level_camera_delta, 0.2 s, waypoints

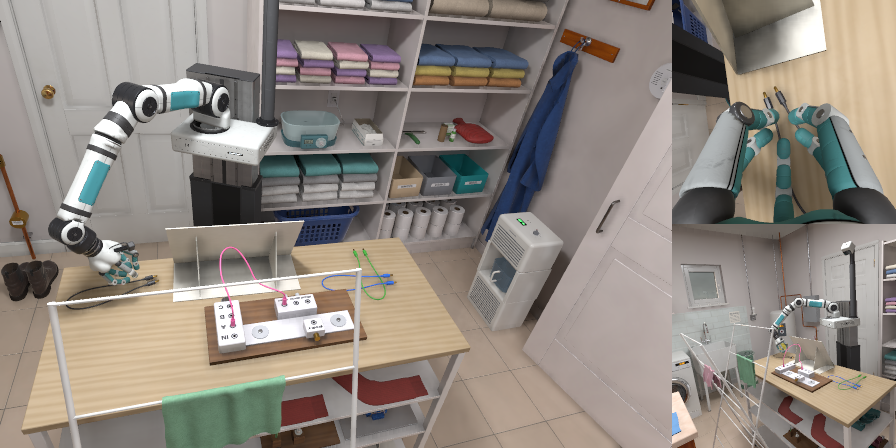R -534 1009 1064, 41 85 34, -65 53 -54, 30, tips 0 -23 146, 22 -7 146, 14 18 146, -13 18 146, -22 -7 146. Base. Camera 1096, 7 57 82, 99 -12 0

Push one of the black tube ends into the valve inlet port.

R511522511502501495501t500500500i500501500m500500500r500500500l500500500 B500500500
